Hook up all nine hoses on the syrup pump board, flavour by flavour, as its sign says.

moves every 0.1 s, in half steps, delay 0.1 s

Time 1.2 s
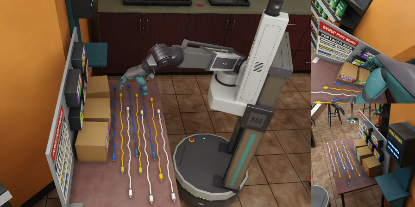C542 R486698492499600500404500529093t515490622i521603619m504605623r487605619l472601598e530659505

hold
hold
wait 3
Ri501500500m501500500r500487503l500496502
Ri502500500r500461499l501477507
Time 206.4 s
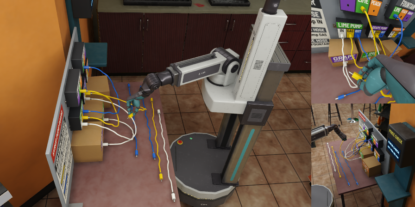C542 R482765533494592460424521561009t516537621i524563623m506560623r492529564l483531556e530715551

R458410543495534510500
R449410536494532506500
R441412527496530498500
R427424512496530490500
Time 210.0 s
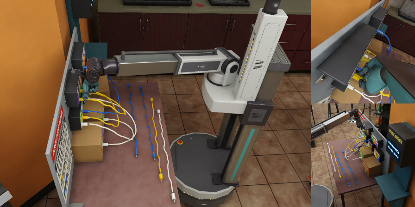C542 R422740523475590464489535593007t513539620i523562622m505560623r492529564l483531556e463692526

Rt503507498i500496499m501494498r499500503l500500505
R481508496498498501500t503504499i500497499m501495498r500500504l501500506
Rr500500504l501500506
hold
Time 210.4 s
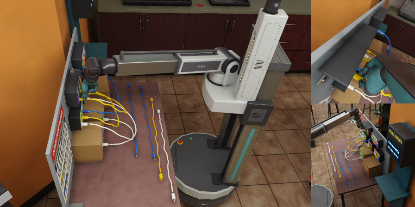C542 R421740523476590464490535593009t513538621i524563623m505561623r492529569l483531561e461692526

Rm501495499r500501502l500501504
hold
R483506496
R489504497
R494502501
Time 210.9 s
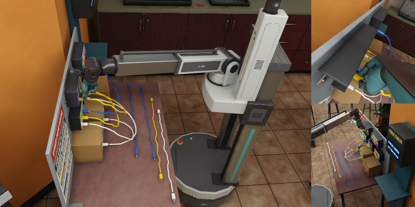C542 R421740523477590464490535593009t513538621i524563623m505561623r492530573l483532565e461692526

R500502504
R503500505
hold
R500500504
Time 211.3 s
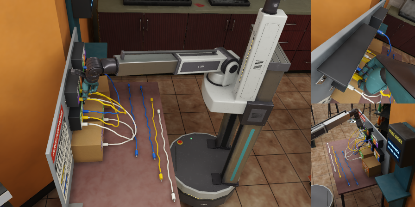C542 R422740524476590463489535593009t514537621i524562622m506560623r492531573l483532565e463691527

hold
Rt500507498i500498500
Rr500499498l501500500
R499500503i500499500
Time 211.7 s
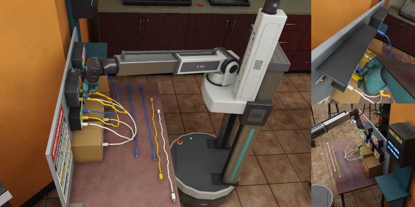C542 R422740524476590463489535593009t515537621i524561623m506560623r492531573l483532565e463691527

Rt500503499m500498499r500500499
Rt500500499i500500499m500501500r500500501l500500501
Rt500499500i500501500
Rt500499500m500501500
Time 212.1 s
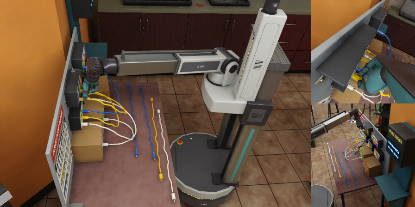C542 R422740524476590463489535593011t515536621i524562622m506560623r492530573l483531565e463691527

Rt500499500i500502500m500501500
Rt500498500i500502500m500502500
Rt500495500i500504500m500505500
Ri500503500m500504500
Rt500496500m500504500r500501501l500500502
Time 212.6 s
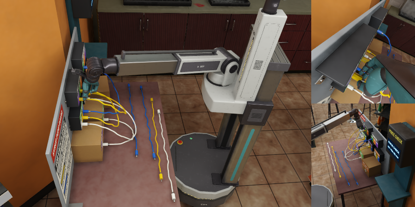C542 R422740524476590463489535593017t515532622i524565622m506564623r492530574l483531565e463691527

Rr499501503
Rt500498500l500500503
Rr499500502
Rr500500502l500501502
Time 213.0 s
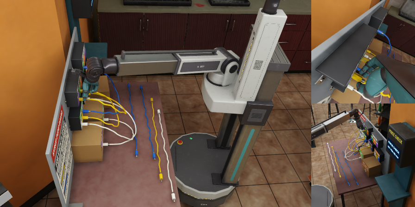C542 R422740524476590463489535593022t515529622i524566622m506567623r491531576l482531567e463691527

Rl500501502
Rl500501502
R507496507i500500501l500501502
R519488516499500503500
R539482532498504504500
R559480553498506504500
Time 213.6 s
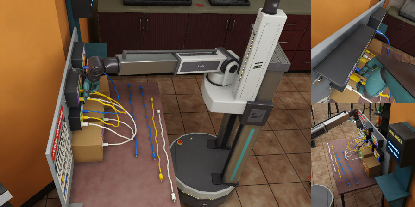C542 R425738526474589463488535593023t515529622i524567623m506567623r491531578l482532570e469690531

R569484570498512504500
R572496578498520504500
R568508583498526501500
R566518586499528498500
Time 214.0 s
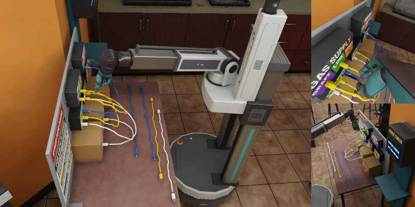C542 R440736541467588465498537593023t515529622i524566623m506567623r491531578l482532570e485690545

R560524585501530497500
R555530588502532499500
R549536587502530496500
R548540588502530496500
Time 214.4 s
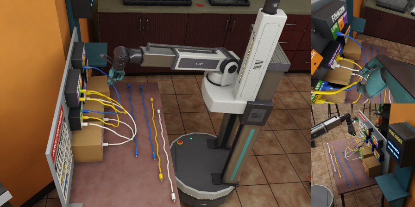C542 R453742561460588473519537591023t515529622i524566623m506567623r491531578l482532570e495696558

R545542587502532496500
R543544589504534495500
R539546586506534494500
R538550587505534492500
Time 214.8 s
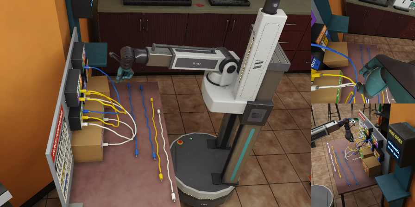C542 R463751580457589484542535584023t515529622i524566623m506567623r491531578l482532570e500704570

R533552588505534492500
R531554587506534494500
R529556585507534493500
R527556585506534491500
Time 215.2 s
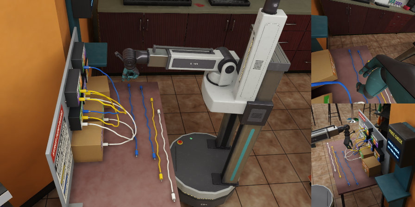C542 R471763599459591498563530571023t515529622i524566623m506567623r491531578l482532570e501715583

R522558585506534491500
R520560584508534490500
R517562584508534490500
R513564581509534492500
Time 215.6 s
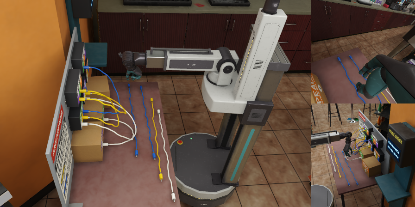C542 R477777619467593513581522554023t515529622i524566623m506567623r491531578l482532570e497727597

R510566581509532492500
R506568581508532490500
R500568580506530491500
R493570580505526490500
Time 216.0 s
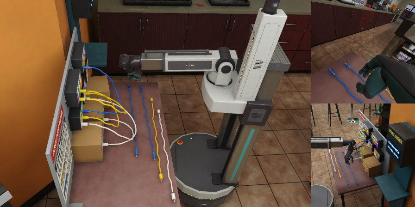C542 R479790635476594524592515536023t515529622i524566623m506567623r491531578l482532570e491737608

R486574577504522488500
R477578573503518489500
R468578562501512490500
R461576550498508489500
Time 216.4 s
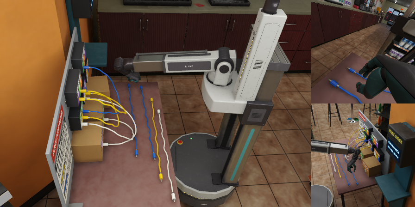C542 R476808653490595530598505518023t515529622i524566623m506567623r491531578l482532570e476758627

R466564536497506492500
R478548521499504494500
R489526509
R497510502
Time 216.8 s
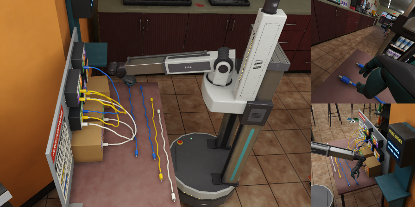C542 R470821660497596529599499514023t515529622i524566623m506567623r491531578l482532570e468768633

hold
hold
hold
hold
hold
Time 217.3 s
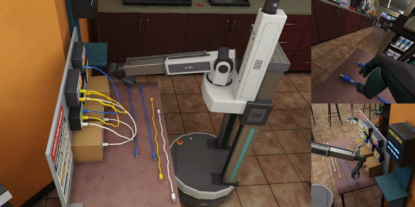C542 R470822660496596529599499514023t515529622i524566623m506567623r491531578l482532570e468768633

R500500500
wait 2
R497504514
R494510528
R492520533
R493528530
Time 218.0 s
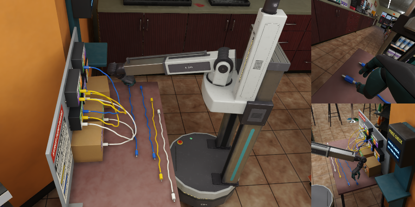C542 R469823664496596529599499514023t515529622i524566623m506567623r491531578l482532570e467771637

R497530518
R499530506
R500528500
R499524498
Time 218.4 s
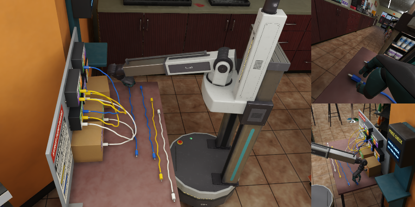C542 R468830667497596529599499514023t515529622i524566623m506567623r491531578l482532570e466776639

hold
R498504501
hold
hold
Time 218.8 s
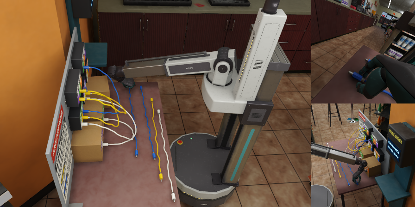C542 R468832667497596529599499514023t515529622i524566623m506567623r491531578l482532570e466778639

Rt500501500i500495499m500498500
Rt500504501i500492499m500495500
Rt500504500
Rt500504500m500495500
Rt500500499i500503501m500495500
